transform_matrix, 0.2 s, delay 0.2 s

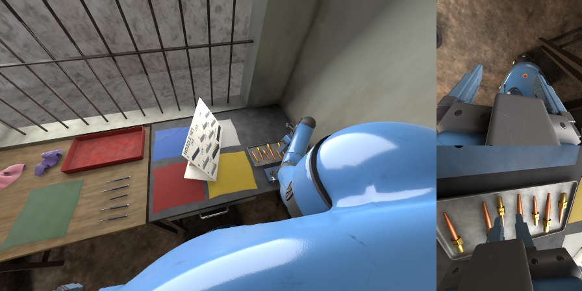R 393 -603 908, 4 25 -97, 8 96 25, 24. L 180 550 883, 0 0 -100, 71 -71 0, 94. Base. Head -25 54. Camera 97 -30 1661, 53 -24 -81, -41 -91 0
right matrix: -0.996 0.079 0.037 0.393 0.085 0.965 0.249 -0.603 -0.016 0.251 -0.968 0.908; gripper: 0.024
left matrix: 0.708 0.707 -0.003 0.180 0.707 -0.708 -0.002 0.550 -0.003 -0.001 -1.000 0.883; gripper: 0.094
base: 0.000 0.000 0.000
head: -0.428 0.947

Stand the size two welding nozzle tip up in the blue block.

right matrix: -0.978 0.164 -0.128 0.396 0.154 0.984 0.085 -0.609 0.139 0.063 -0.988 0.897
left matrix: 0.708 0.707 -0.003 0.180 0.707 -0.708 -0.002 0.550 -0.004 -0.001 -1.000 0.883
